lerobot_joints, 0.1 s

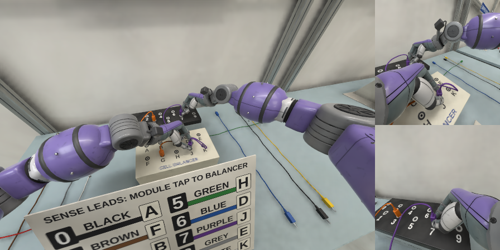R joints 95 29 -88 73 -84 30 -148, 615 21 120, -16 62 -76, 97 26 1, 0, tips 15 37 124, 17 58 125, 7 45 63, -10 43 56. L joints 64 47 -59 125 49 -51 69, 420 -8 132, -17 -62 -77, -97 26 0, 2, tips 15 -33 124, 16 -56 125, 7 -45 62, -10 -43 55. Torso joints 470. Base. Head 0 46. Camera 148 0 510, 70 0 -72, 0 -100 0
{"right_j1.pos": 95.3, "right_j2.pos": 28.8, "right_j3.pos": -87.9, "right_j4.pos": 72.7, "right_j5.pos": -83.9, "right_j6.pos": 29.6, "right_j7.pos": -148.1, "right_grip.pos": 0, "right_thumb_x.pos": 15.2, "right_thumb_y.pos": 36.7, "right_thumb_z.pos": 123.7, "right_index_x.pos": 16.9, "right_index_y.pos": 58.1, "right_index_z.pos": 125.4, "right_middle_x.pos": 6.8, "right_middle_y.pos": 45.0, "right_middle_z.pos": 62.7, "right_ring_x.pos": -9.9, "right_ring_y.pos": 42.8, "right_ring_z.pos": 55.8, "left_j1.pos": 64.0, "left_j2.pos": 46.7, "left_j3.pos": -59.1, "left_j4.pos": 125.4, "left_j5.pos": 49.2, "left_j6.pos": -50.9, "left_j7.pos": 69.2, "left_grip.pos": 2, "left_thumb_x.pos": 15.3, "left_thumb_y.pos": -33.4, "left_thumb_z.pos": 123.5, "left_index_x.pos": 16.1, "left_index_y.pos": -56.1, "left_index_z.pos": 125.4, "left_middle_x.pos": 6.5, "left_middle_y.pos": -45.1, "left_middle_z.pos": 62.5, "left_ring_x.pos": -9.9, "left_ring_y.pos": -42.9, "left_ring_z.pos": 55.4, "t1.pos": 470.2, "forward.pos": 0.0, "left.pos": 0.0, "turn_left.pos": 0.0, "pan.pos": 0.0, "tilt.pos": 45.8}

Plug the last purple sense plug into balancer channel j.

{"right_j1.pos": 95.2, "right_j2.pos": 28.6, "right_j3.pos": -88.1, "right_j4.pos": 72.6, "right_j5.pos": -84.0, "right_j6.pos": 29.6, "right_j7.pos": -148.0, "right_grip.pos": 0, "right_thumb_x.pos": 17.9, "right_thumb_y.pos": 62.6, "right_thumb_z.pos": 112.3, "right_index_x.pos": 21.0, "right_index_y.pos": 30.1, "right_index_z.pos": 111.4, "right_middle_x.pos": 6.8, "right_middle_y.pos": 45.0, "right_middle_z.pos": 62.7, "right_ring_x.pos": -9.8, "right_ring_y.pos": 42.4, "right_ring_z.pos": 56.1, "left_j1.pos": 63.9, "left_j2.pos": 46.7, "left_j3.pos": -59.2, "left_j4.pos": 125.3, "left_j5.pos": 49.1, "left_j6.pos": -50.8, "left_j7.pos": 69.0, "left_grip.pos": 0, "left_thumb_x.pos": 16.7, "left_thumb_y.pos": -48.2, "left_thumb_z.pos": 118.8, "left_index_x.pos": 18.7, "left_index_y.pos": -40.9, "left_index_z.pos": 119.3, "left_middle_x.pos": 6.5, "left_middle_y.pos": -45.1, "left_middle_z.pos": 62.4, "left_ring_x.pos": -9.9, "left_ring_y.pos": -42.1, "left_ring_z.pos": 56.2, "t1.pos": 469.9, "forward.pos": 0.0, "left.pos": 0.0, "turn_left.pos": 0.0, "pan.pos": 0.1, "tilt.pos": 45.8}
